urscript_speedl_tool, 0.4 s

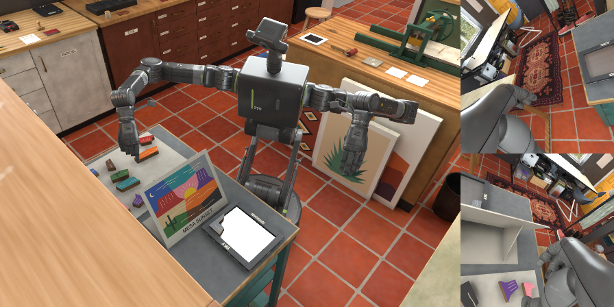R -356 928 992, 1 100 0, 23 0 -97, 34, tips 15 13 124, 15 80 125, 6 43 74, -10 40 66, -21 40 59. L 434 871 907, 0 100 0, 34 0 94, 96, tips 15 12 123, 21 -106 124, 4 -106 125, -13 -107 122, -28 -104 102. Base. Camera 1913, 1 68 73, 100 -1 0

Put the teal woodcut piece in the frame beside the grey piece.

speedl(in_tool([-0.126, -0.123, 0.213, 0.01, 0.00, -0.55]), a=5) # right
rq_move(163) # right
set_thumb([0.000, 0.000, 0.000]) # right
set_index([0.000, 0.000, 0.000]) # right
set_middle([0.000, 0.000, 0.000]) # right
set_ring([0.000, 0.000, 0.000]) # right
set_little([0.000, 0.000, 0.000]) # right
speedl(in_tool([0.000, 0.000, 0.000, 0.00, 0.00, 0.00]), a=5) # left
rq_move(0) # left
set_thumb([0.000, 0.000, 0.000]) # left
set_index([0.000, 0.000, 0.000]) # left
set_middle([0.000, 0.000, 0.000]) # left
set_ring([0.000, 0.000, 0.000]) # left
set_little([0.000, 0.000, 0.000]) # left
set_base([0.000, 0.000, 0.000])
